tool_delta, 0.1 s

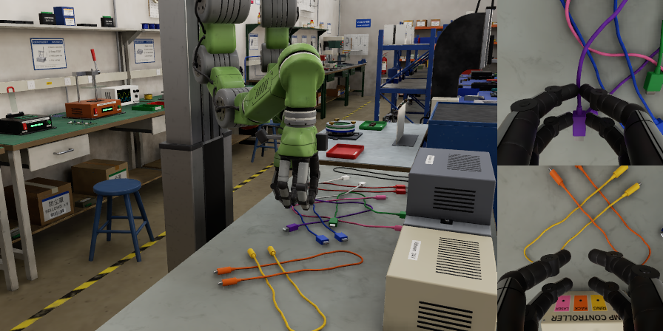R 95 297 869, 0 100 0, 40 0 92, 18, tips 19 -17 146, 18 17 147, -18 17 147, -18 -17 146. L 111 417 1226, 0 100 0, 95 0 -33, 0, tips 18 6 147, 18 -9 146, -18 -13 145, -18 12 145. Base. Camera 487, 0 25 97, 100 2 0

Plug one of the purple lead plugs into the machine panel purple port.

R500500500500500500499t500500500i500500500m500500500r500500500 L499500500500499449500t500468478i500544468m500540473r500460472 B500500500
